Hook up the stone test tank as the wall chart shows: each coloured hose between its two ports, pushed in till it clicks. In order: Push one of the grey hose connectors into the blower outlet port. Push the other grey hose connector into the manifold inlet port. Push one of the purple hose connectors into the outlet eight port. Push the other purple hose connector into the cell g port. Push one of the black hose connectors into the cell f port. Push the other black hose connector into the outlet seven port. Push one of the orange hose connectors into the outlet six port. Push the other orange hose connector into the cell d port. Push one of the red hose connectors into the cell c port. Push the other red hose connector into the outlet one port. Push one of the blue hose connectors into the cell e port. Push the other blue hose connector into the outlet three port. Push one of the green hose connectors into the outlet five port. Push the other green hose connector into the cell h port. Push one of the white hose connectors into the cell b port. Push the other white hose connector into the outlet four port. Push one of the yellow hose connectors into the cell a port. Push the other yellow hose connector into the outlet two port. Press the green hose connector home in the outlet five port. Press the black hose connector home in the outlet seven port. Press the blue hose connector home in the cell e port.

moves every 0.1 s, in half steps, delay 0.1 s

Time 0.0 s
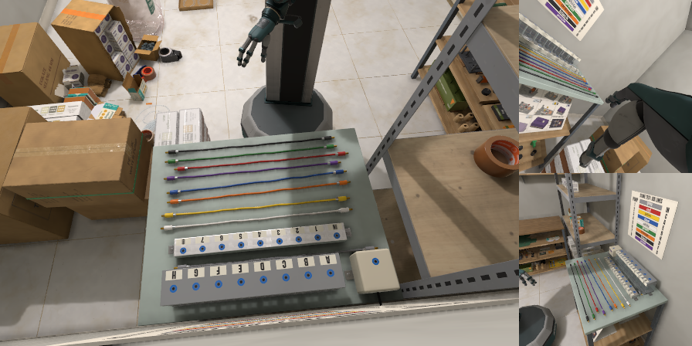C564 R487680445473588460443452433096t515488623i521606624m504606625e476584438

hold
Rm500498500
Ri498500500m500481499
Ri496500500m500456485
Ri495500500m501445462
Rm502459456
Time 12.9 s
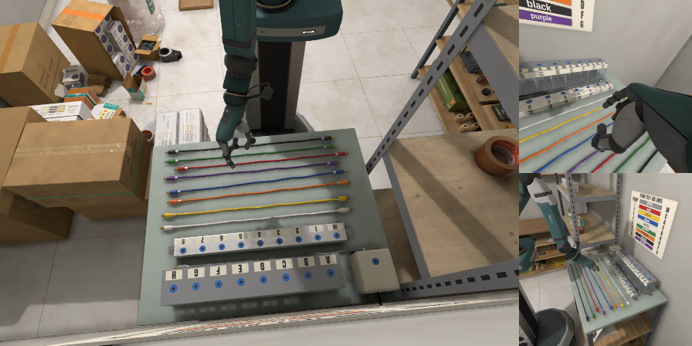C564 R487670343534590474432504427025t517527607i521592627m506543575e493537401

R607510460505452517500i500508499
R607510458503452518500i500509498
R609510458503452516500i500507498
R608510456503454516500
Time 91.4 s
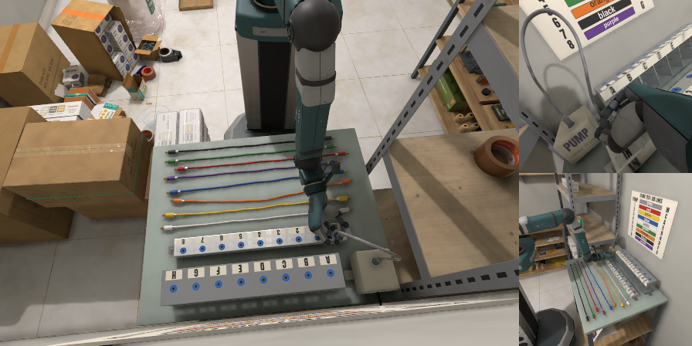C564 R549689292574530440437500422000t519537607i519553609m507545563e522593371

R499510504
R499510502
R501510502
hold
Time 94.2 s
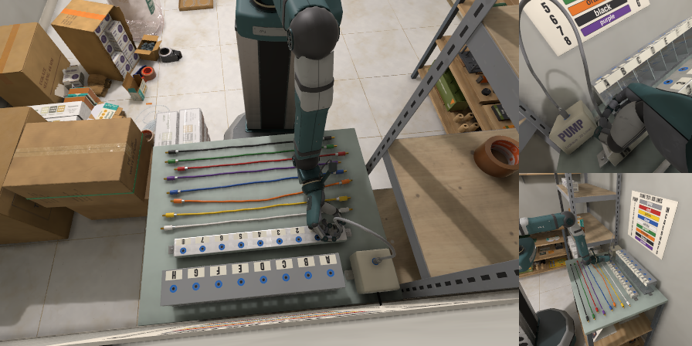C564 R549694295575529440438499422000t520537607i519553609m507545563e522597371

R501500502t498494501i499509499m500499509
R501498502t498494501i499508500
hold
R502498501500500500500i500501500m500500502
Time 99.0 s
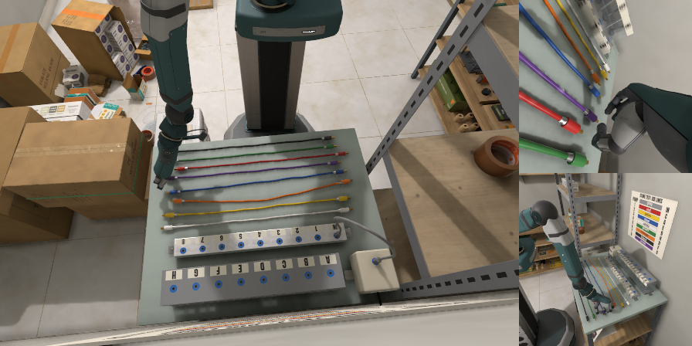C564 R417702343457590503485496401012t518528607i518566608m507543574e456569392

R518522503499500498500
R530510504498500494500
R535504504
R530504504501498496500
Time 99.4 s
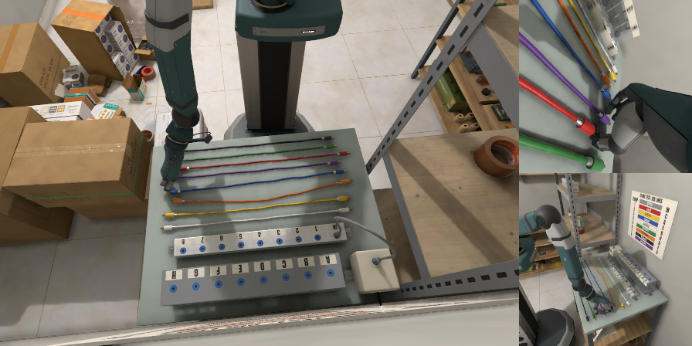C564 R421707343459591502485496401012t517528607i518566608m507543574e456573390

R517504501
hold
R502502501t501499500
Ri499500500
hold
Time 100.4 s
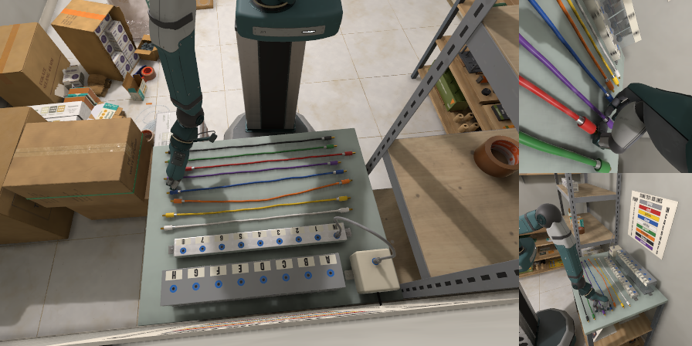C564 R424707344460592502486496401006t517531606i518562608m507543574e457572389

Rt500502500i500495500
Rt500503500i500495500
Rt500502500i500498500
Rt501503498i501496498m500500499
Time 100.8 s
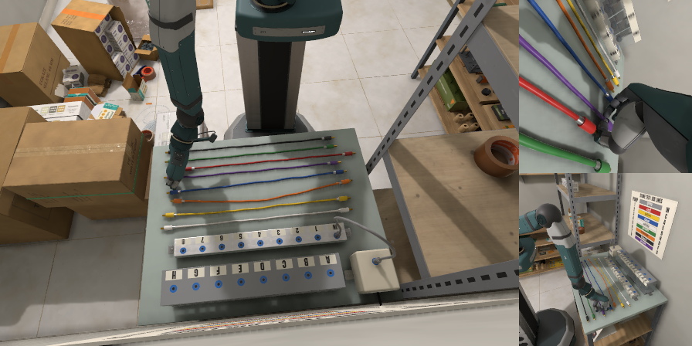C564 R424707344460592502486496401002t517534606i518557608m507543574e457572389

Rt502508495i502491495m500500497
Rt502513493i503487492
Rt501511495i502490494m500500497
Rt500506498i501494498m500500497
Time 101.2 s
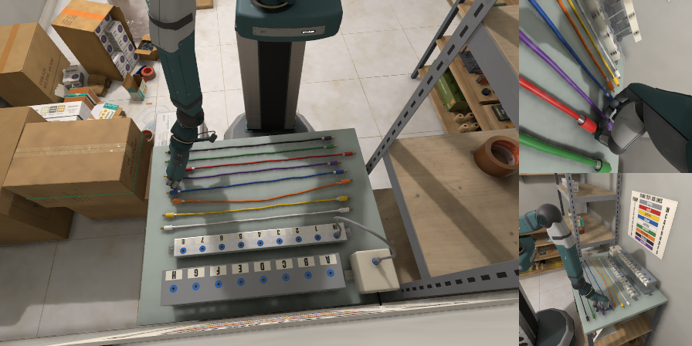C564 R424707344460592502486496401000t518536605i519554606m507543572e457573389

Rt500504499i500496499m500500497
Ri501495498m500500497
Rt501507497i501493497m500500497
Rt501508496i502492496m500500497
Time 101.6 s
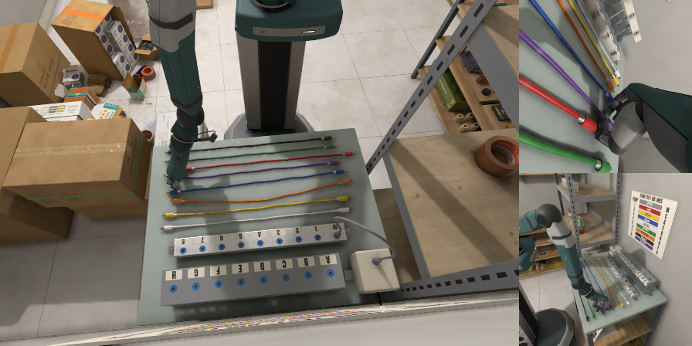C564 R424707344460592502486496401000t518536605i519554607m507544568e457572389

R498496501t501510495i502490495m500500497
R498478501t501512495i502489494m500500497
R500462500m500501498
R501454498498500501500t501508497i501493496m500501498
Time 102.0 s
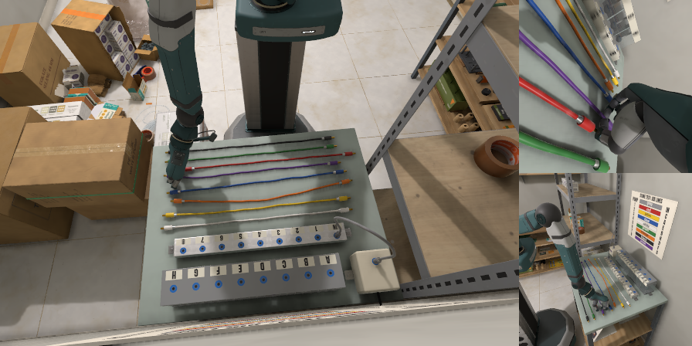C564 R424705344460592502486496401000t518537605i519553607m507544564e458571389

R502456493493506496500t500505498i501494497
R505456488482520487500m500501499
R508454485472532477500
R510452483467534474500t501506497
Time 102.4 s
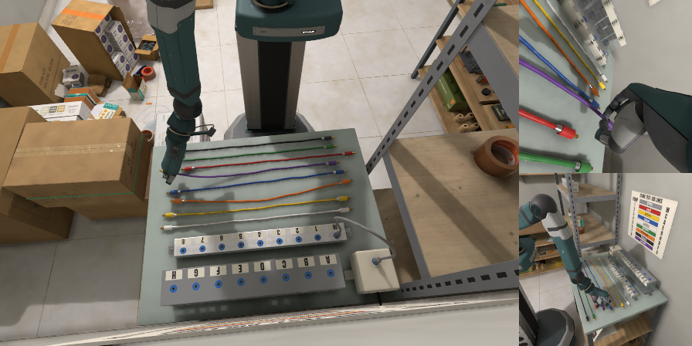C564 R425696342464593498479490403000t518536606i519554608m507545563e460563392

R511454480465534473500
R515460473464532471500
R518466468464530471500t501508496i502493496
R520476463464528469500t501509495i502491495
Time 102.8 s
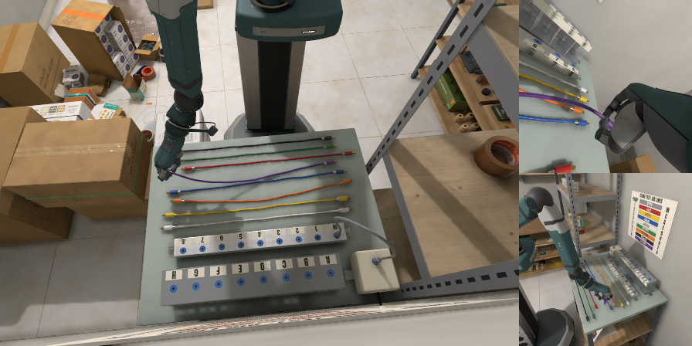C564 R428686337481596481452474416000t518536606i519554608m507545562e463558394

R522484460462526469500t501510495i502490494
R522492462461524468500t501512494i501489493
R522496462463524465500t501513493i501488492
R522500460463522465500
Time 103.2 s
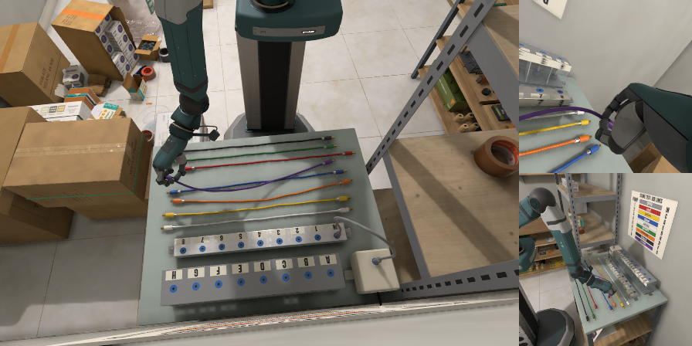C564 R434682327499589454428467439000t517537606i519553608m507545562e465561391

R525504457463520465500
R526504455462518463500i502488493
R526506453464516461500
R524508453464516461500
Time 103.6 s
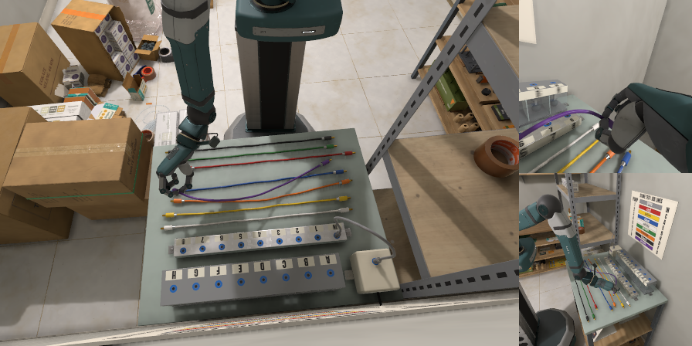C564 R439682318511574434414473456000t518537606i520553608m507545562e466567386

R523508456464514461500t501510494i502490494
R519508459465514458500t501507496i501493496
R515508458468512461500t501506497i501494497
R514508454473506470500
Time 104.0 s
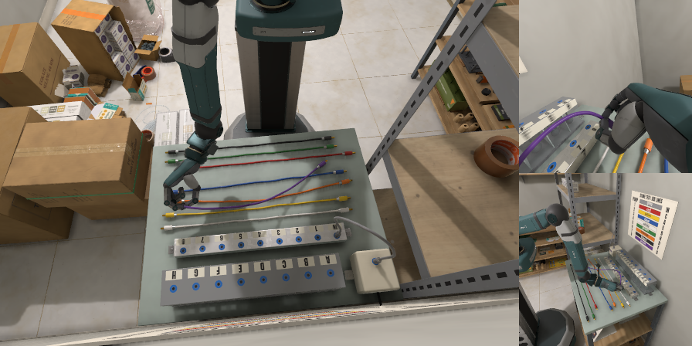C564 R444682308521549416405491471000t517536606i519553608m507545562e468576381

R510508447480502481500t501507496i501493496
R504510443489500491500t501507497
R495512439493498498500t501508496
R486514439494498502500t502510495i502491495
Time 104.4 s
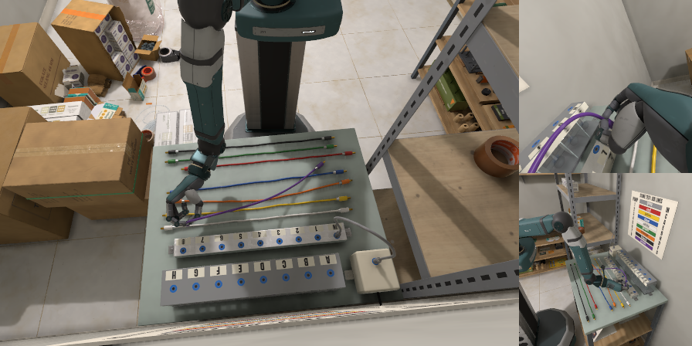C564 R446684294526531409404502473000t517536607i519553608m507545562e471587376

R484514444t502511494i502490494
R482514453499500502500t502512494i502489493
R486512467t502513493i502488492
R491508484t501514492i501487491
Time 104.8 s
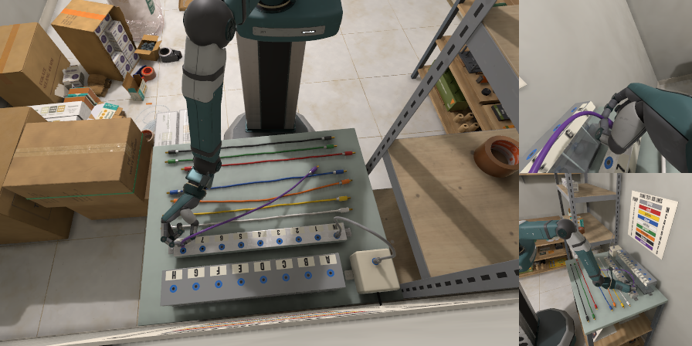C564 R443687283527529408404500472000t518537606i520553608m507545562e471596375

Rt502513493i502488492
Rt502509496i502492495
Rt501506497i501494496
hold
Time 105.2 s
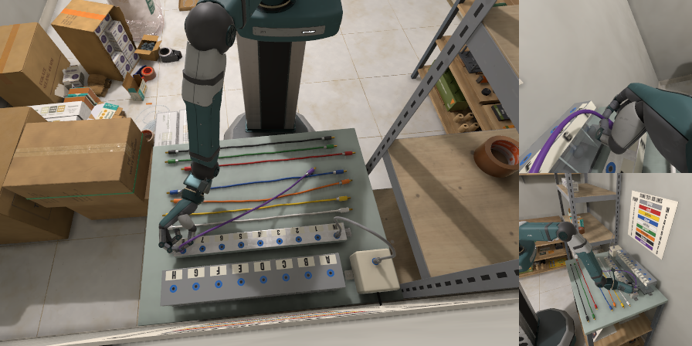C564 R442688282526529408404500472000t517537606i519553608m507545562e471596375

hold
Rt501507497
hold
R503506503500500500500
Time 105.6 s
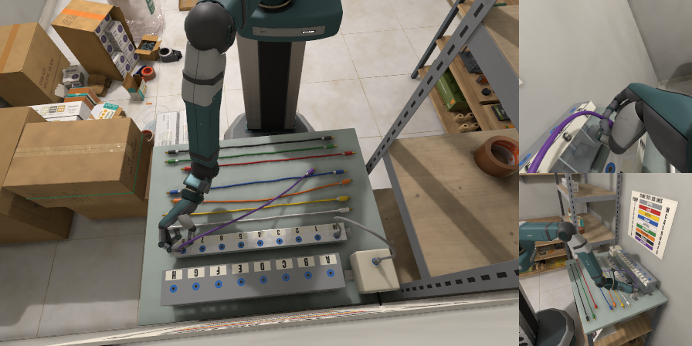C564 R442688282526530408404500472000t517536606i519554608m507545562e471596375

R506514507
R506520507
R501516504
R498512501
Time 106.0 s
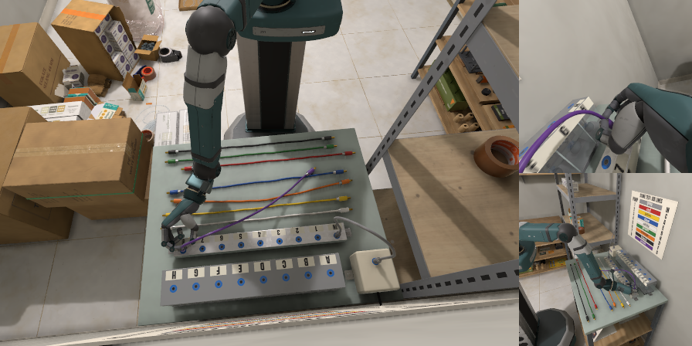C564 R443691283527530408404500472000t517536607i519554608m507545562e471599375

R498510501
R498508501
Rt502508496i502492496
Rt502510495i502491495
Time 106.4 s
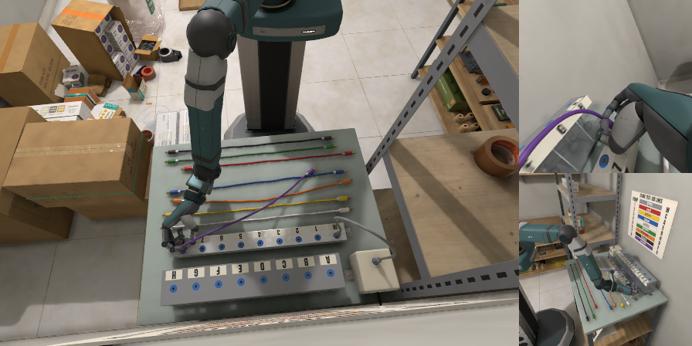C564 R443692283526529408404499472000t517536606i519554608m507545562e471600375

Rt502511495i502490494
Rt501512494i501489493
Rt501513493i501488492
Rt502514492
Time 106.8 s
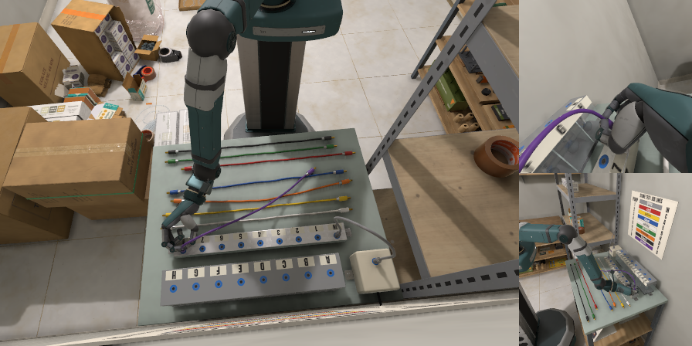C564 R443692283526529408404500472000t517536606i519553608m507545562e470600375

Ri503487492
hold
hold
R496506501
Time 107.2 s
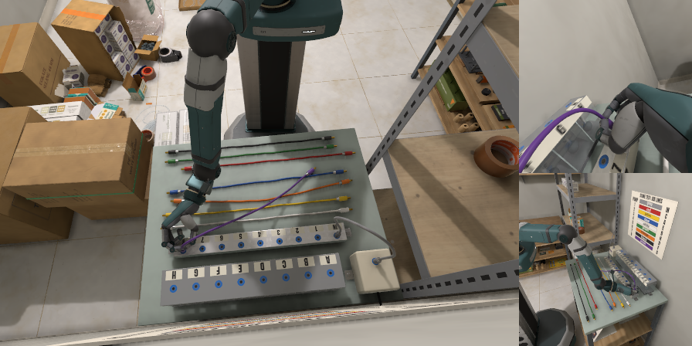C564 R443692283526529408404499472000t517537606i519553608m507545562e470600375

R494506502
R492506502
R490506503501502498500
R492510502
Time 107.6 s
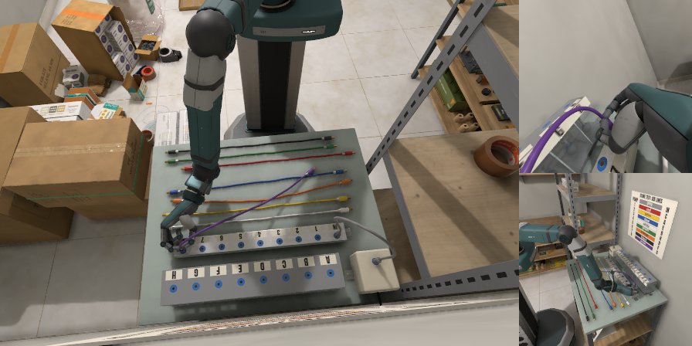C564 R441692283526529408404500473000t517537606i519553608m507545562e470600375

R496514501500500500500
R498516501
R499518504
R499522504
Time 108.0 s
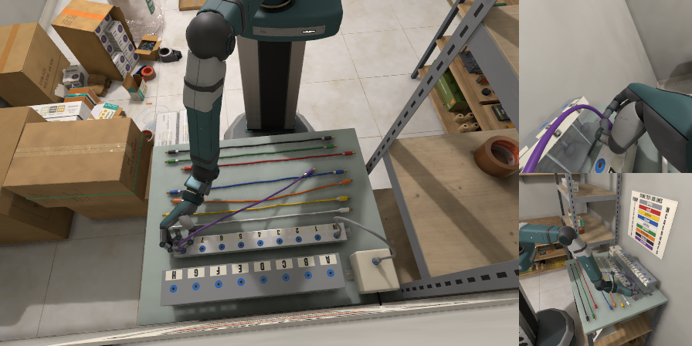C564 R441693283525529408404499473000t518537606i519553608m507545562e470602375

R499524504
R501526504
R501522504
R502522506
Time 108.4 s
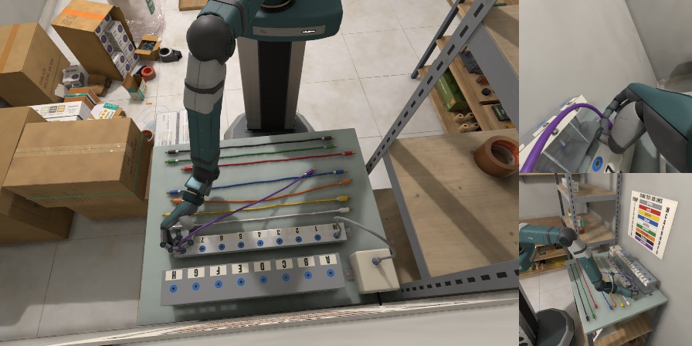C564 R441694283525529408404499473000t518537606i519553608m507545562e470603375

hold
hold
hold
hold
R501516504t501513493i503489492m500500501
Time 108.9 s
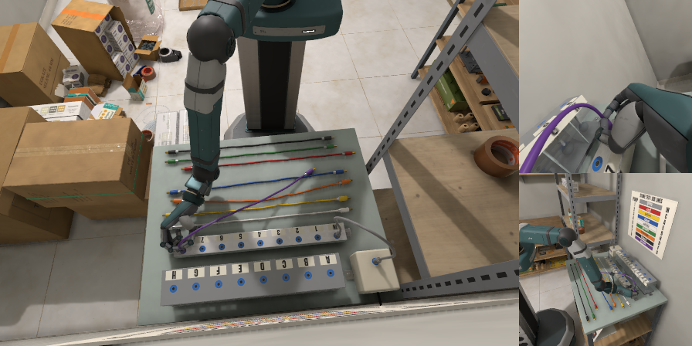C564 R441694283525528408404499473000t518537606i519553608m507545562e470603375

R501510504t500507496i501495495m500499504
R501504502t500499500i500504499m500497506
R499500502t500494502i499508500m499499509
R501498502t500493502i499508500
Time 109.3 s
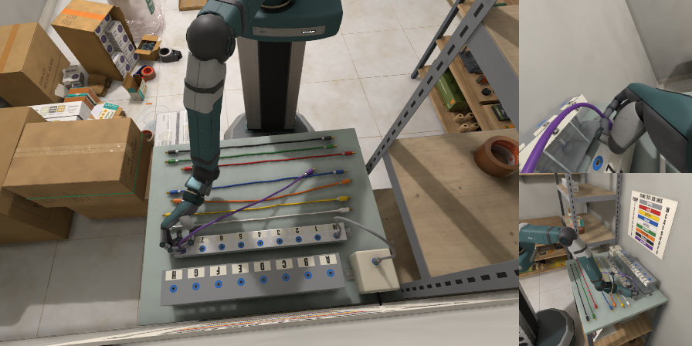C564 R441694283525530408404500473000t518536605i519556607m507543567e470602375

Rt499495501i499507501m500500505
R502498499i500502500m500500502
Rt500500499m500500502
Ri500499500
hold
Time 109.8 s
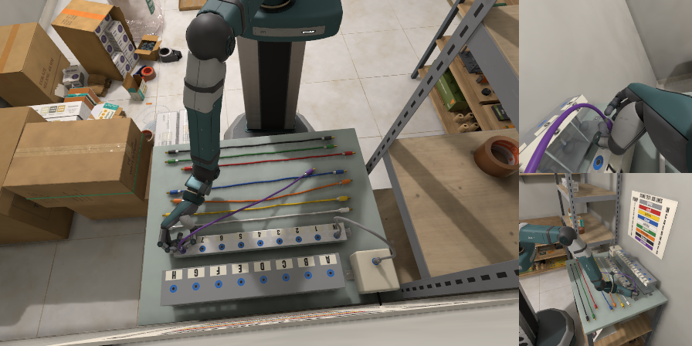C564 R441694283526529408404500473007t518531606i518563608m506543574e470602375

R501498504
R498494515500502500500
R495490526
R500484537502502499500
R508476541
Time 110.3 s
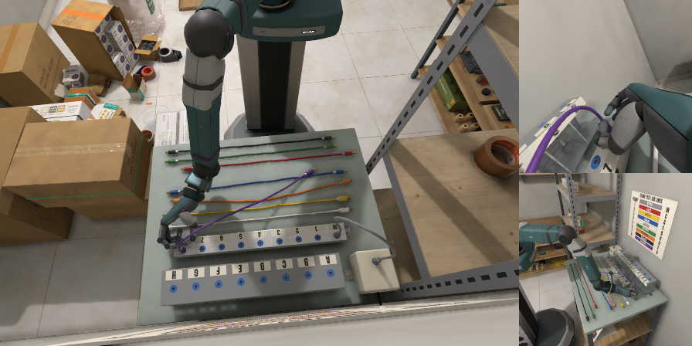C564 R441693286525529408403500474007t518531606i518563608m506543574e469599375

R519472542504500499500
R527468544504498499500
R533466542503498497500
R532468539503498497500
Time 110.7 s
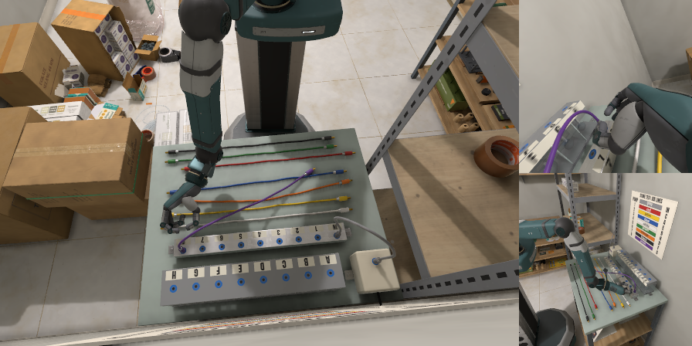C564 R445686297525532408403501474007t518531606i518563608m506543574e470586377

R522480525504498499500
hold
hold
hold
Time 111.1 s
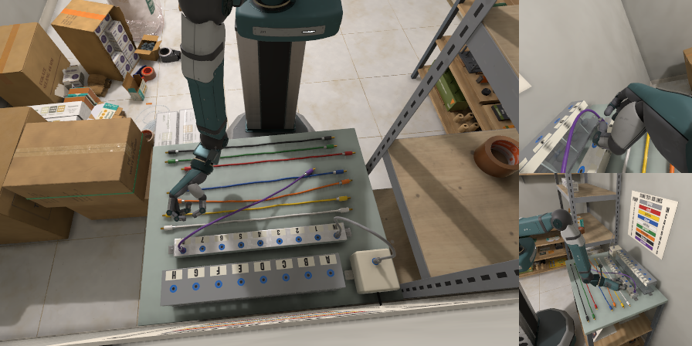C564 R448682301526533409404503474007t518531606i518563608m506543574e471582378

hold
hold
R527498536514492513500t500498500i500502500
R558494571529484527500
R576490582532478530500
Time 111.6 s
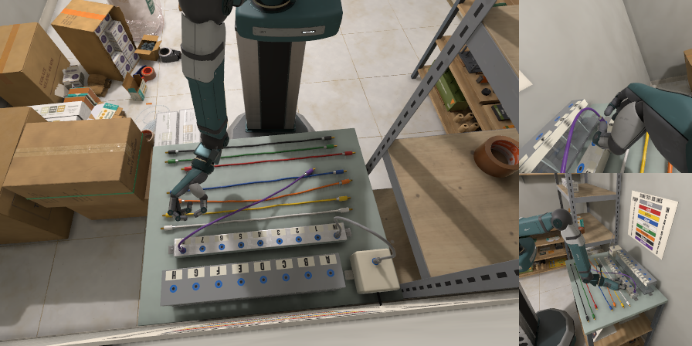C564 R450683304527538411404501472008t518531606i518563608m506543574e471580378

R583494572529474529500
R588496560527472528500
R590494551527468530500
R586492539530464531500
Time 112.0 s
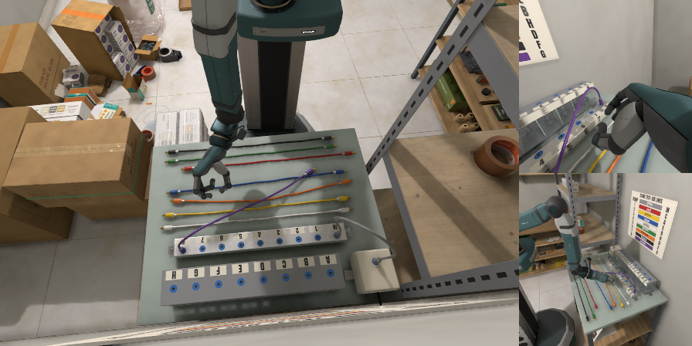C564 R467682320530562427412489454010t518529606i518565608m506543574e478568381

R582494532530462533500
R583494528528460531500
R587494527528458531500
R590494524525454530500
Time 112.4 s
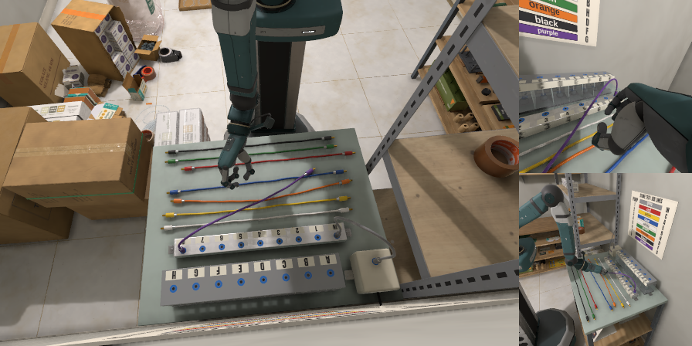C564 R486681330529584454434482427010t518529606i518565608m506543574e490555385

R594494521523454529500
R594494521520452527500
R594492521519450528500
R587494520519450528500
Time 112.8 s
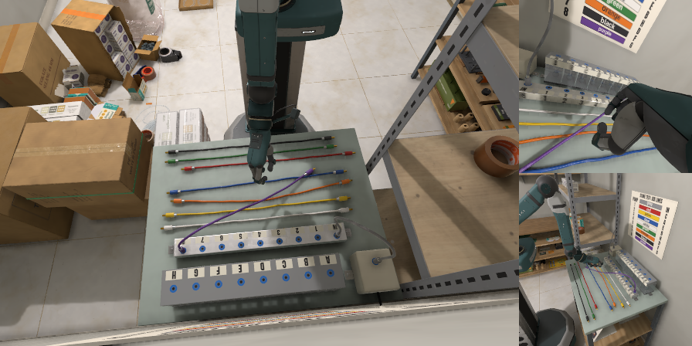C564 R502681335522594475462484409010t518529606i518565608m506543574e498550388

R580496516519452528500
R573502514516454525500
R565510514512460521500
R556530513508472512500
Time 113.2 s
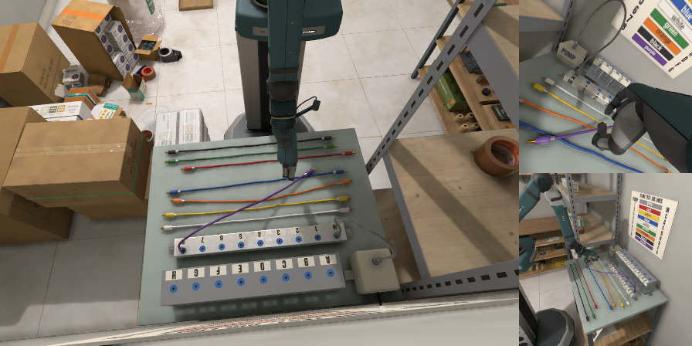C564 R517681339507599492499492400010t518529606i518565608m506543574e508545392

R545546510503484503500
R528534504
R513512502
hold
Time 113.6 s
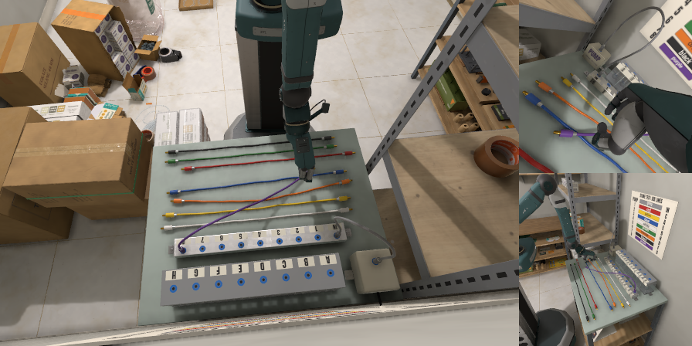C564 R526688341503600497514496401010t518529606i518565608m506543574e514550389

hold
hold
R512512513495482512500i500499500
R524526526492464521500t500503500i500497499m500500499
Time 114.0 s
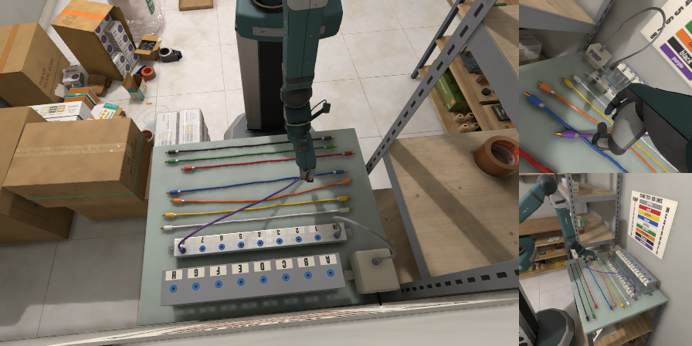C564 R526688341502600496515496401010t518529606i518565608m506543574e515551388

R530532531491458526500t500501500i500499500m500500499
R530532531490458524500m500501500
R532530530488458524500m500500501
R529528529490460522500
